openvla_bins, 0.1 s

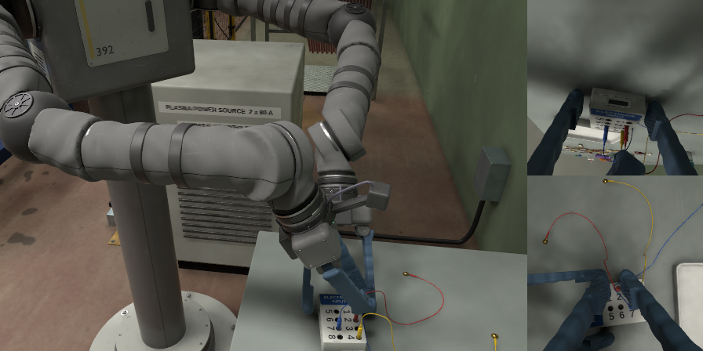R 134 166 634, 51 73 45, -3 54 -84, 13. L 112 192 693, -1 99 -14, 100 1 -3, 76. Camera 553, -1 -85 -53

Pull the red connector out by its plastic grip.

128 128 128 128 128 128 26 128 128 128 128 128 128 95
